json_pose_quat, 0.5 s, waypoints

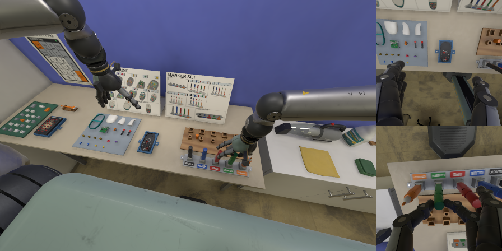R 400 -153 154, 0 0 -100, -5 100 0, 15, tips 0 -17 145, 23 78 145, 0 15 146, -23 82 144. L 447 378 329, 0 0 -100, 0 -100 0, 126, tips 0 76 145, 23 -74 147, 0 -74 147, -23 -74 147. Base. Camera 126 16 707, 57 12 -81, 21 -98 0
{"right": {"position": [0.400, -0.153, 0.154], "rotation": [0.001, 0.024, -1.000, 0.002], "gripper": 0.015, "thumb": [0.000, -0.017, 0.145], "index": [0.023, 0.078, 0.145], "middle": [0.000, 0.015, 0.146], "ring": [-0.023, 0.082, 0.144]}, "left": {"position": [0.447, 0.378, 0.329], "rotation": [0.002, -1.000, 0.000, -0.001], "gripper": 0.126, "thumb": [0.000, 0.076, 0.145], "index": [0.023, -0.074, 0.147], "middle": [0.000, -0.074, 0.147], "ring": [-0.023, -0.074, 0.147]}, "base": [0.000, 0.000, 0.000]}

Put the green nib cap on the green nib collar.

{"right": {"position": [0.400, -0.153, 0.153], "gripper": 0.017, "thumb": [0.000, -0.018, 0.145], "middle": [0.000, 0.016, 0.146]}, "left": {"rotation": [0.000, -1.000, 0.000, 0.001]}}
